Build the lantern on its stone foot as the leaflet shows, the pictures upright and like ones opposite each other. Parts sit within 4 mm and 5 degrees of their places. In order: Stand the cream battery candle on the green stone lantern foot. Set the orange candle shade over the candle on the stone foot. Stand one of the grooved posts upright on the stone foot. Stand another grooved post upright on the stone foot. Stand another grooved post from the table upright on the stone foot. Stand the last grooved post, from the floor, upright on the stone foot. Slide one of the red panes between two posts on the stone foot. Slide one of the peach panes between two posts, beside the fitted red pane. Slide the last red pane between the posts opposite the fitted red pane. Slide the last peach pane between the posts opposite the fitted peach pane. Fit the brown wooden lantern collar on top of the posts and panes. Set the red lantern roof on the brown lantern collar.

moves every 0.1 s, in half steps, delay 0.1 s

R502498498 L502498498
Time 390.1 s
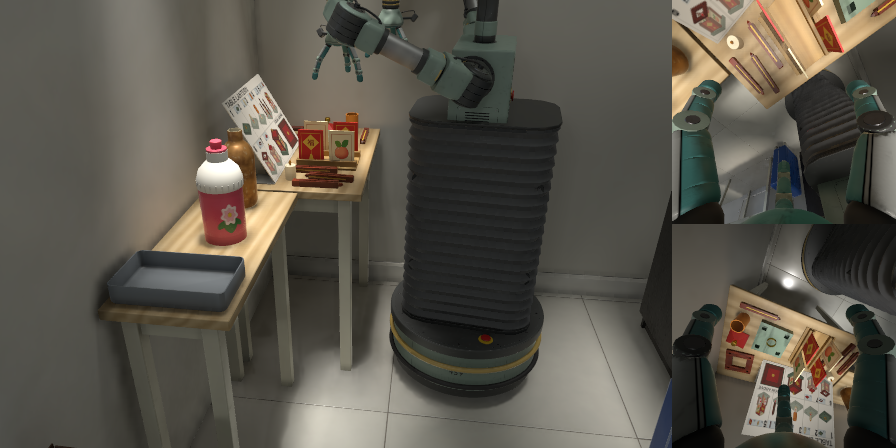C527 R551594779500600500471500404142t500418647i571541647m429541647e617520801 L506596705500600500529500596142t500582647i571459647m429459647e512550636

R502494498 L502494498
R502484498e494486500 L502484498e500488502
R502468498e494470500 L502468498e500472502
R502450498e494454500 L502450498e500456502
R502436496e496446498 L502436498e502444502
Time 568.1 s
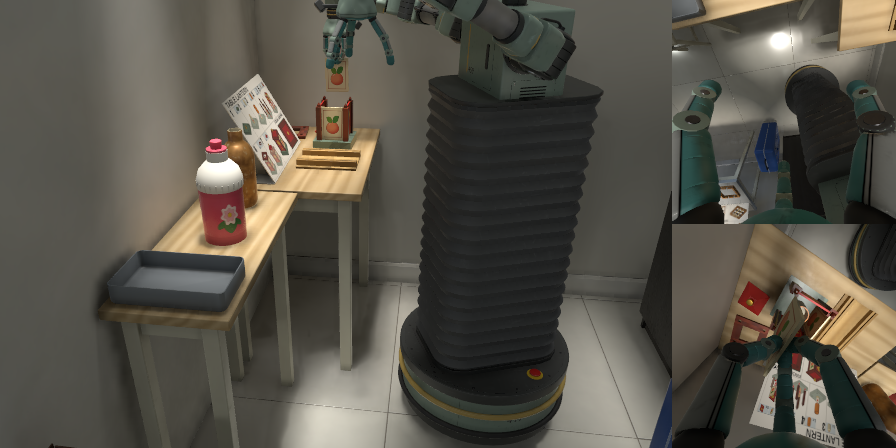C527 R503604793501600504481504402001t500490647i506504646m494505646e571557774 L515564599500600500481500598142t500582647i571459647m429459647e552518540

hold
hold
hold
hold
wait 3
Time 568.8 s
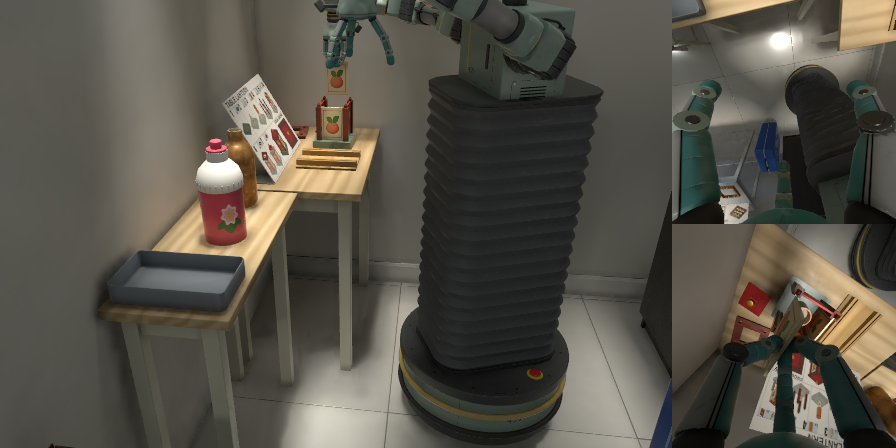C527 R503605793501600505481505402001t500490647i506504646m494505646e571557774 L515564599500600500481500598142t500582647i571459647m429459647e552518540

R504504496500504500500
R504512494500506500500
R502520494
R502520496
hold
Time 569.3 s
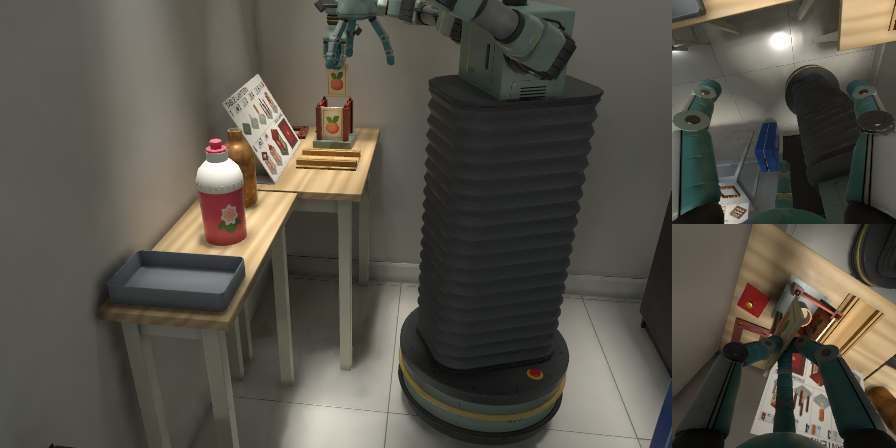C527 R503608793501600505479505402001t500490647i506504646m494505646e571557774 L515564599500600500481500598142t500582647i571459647m429459647e552518540

R502504498
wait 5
R504496498
hold
hold
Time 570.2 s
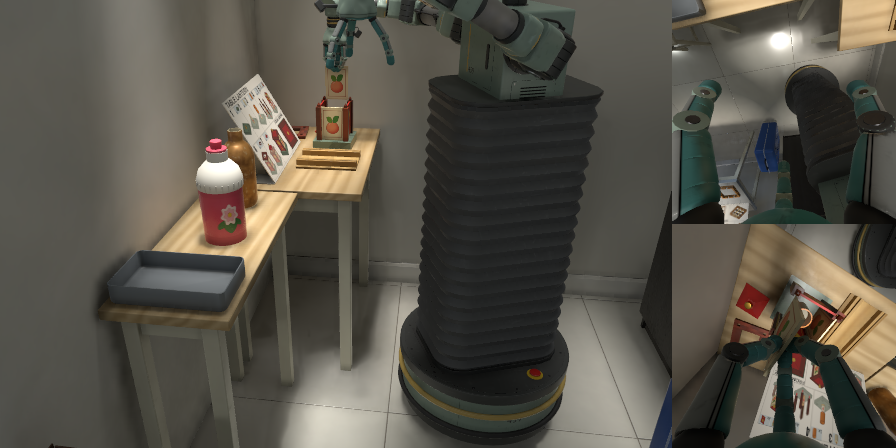C527 R503610793501600504479505402001t500490647i506504646m494505646e571558774 L515564599500600500481500598142t500582647i571459647m429459647e552518540

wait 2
R502500498502500500500
R502504498
R504506498
R504508498
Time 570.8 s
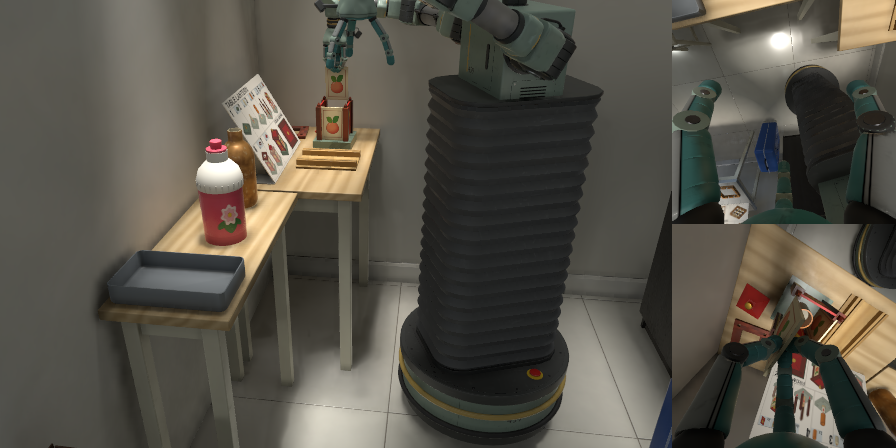C527 R503610793501600505479505402001t500490647i506504646m494505646e571558774 L515564599500600500481500598142t500582647i571459647m429459647e552518540

R504508498
R502506498
R502504498
hold
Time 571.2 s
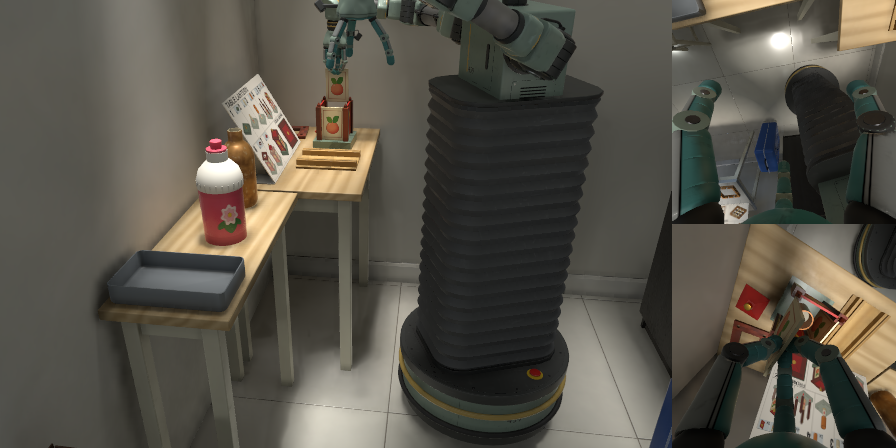C527 R503612793501600505479505402001t500490647i506504646m494505646e572558775 L515564599500600500481500598142t500582647i571459647m429459647e552518540

hold
hold
hold
R504510498
R504528498
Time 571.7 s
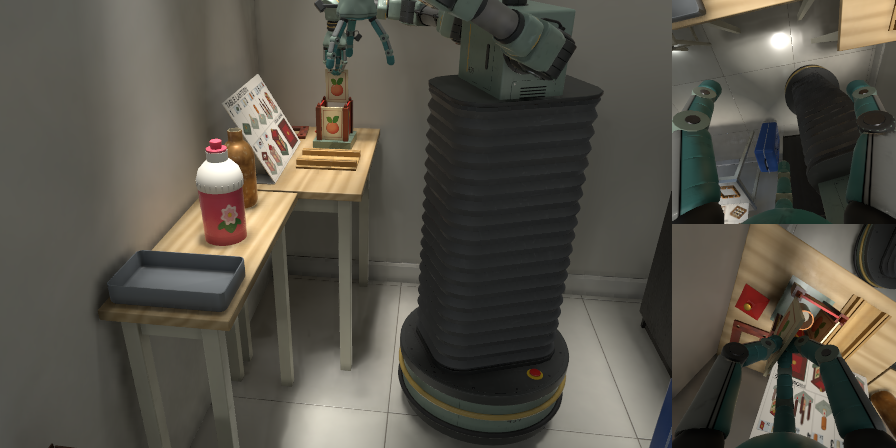C527 R503613793501600505479505402001t500490647i506504646m494505646e572558775 L515564599500600500481500598142t500582647i571459647m429459647e552518540

R504556498
R502576498
R502592498
R502596498
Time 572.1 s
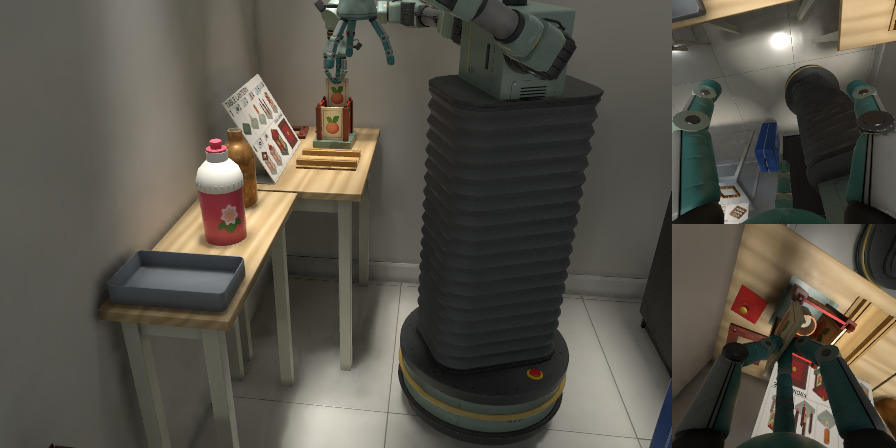C527 R503623793502600505479506402001t500490647i506504646m494505646e572560775 L515564599500600500481500598142t500582647i571459647m429459647e552518540

R502592498
R504580498
R504560498
R504540498
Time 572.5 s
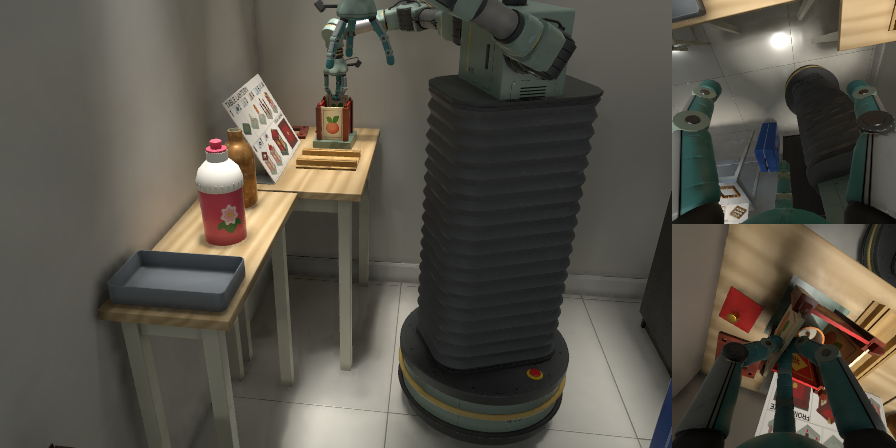C527 R503638793502600505479506402001t500490647i506504646m494505646e570562774 L515564599500600500481500598142t500582647i571459647m429459647e552518540

R502520498
hold
hold
hold
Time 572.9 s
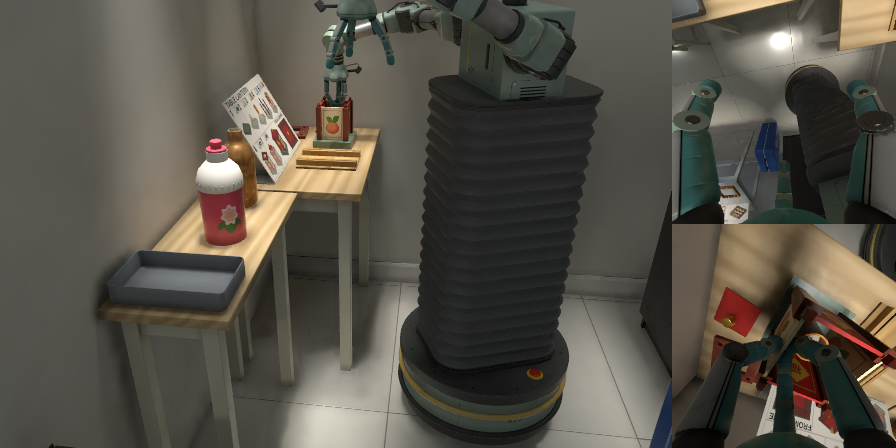C527 R503642793501600505479505402000t500490647i506504646m494505646e569563774 L515564599500600500481500598142t500582647i571459647m429459647e552518540

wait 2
Rt500507496i492495495m507495495
Rt500499500i499500500m501500500
R502494498t500498500i501501500m499501500
Rt500498500i502501500m498501500
R502490498t500497500i503502500m497502500
R504482498t500493500i508504500m493504500
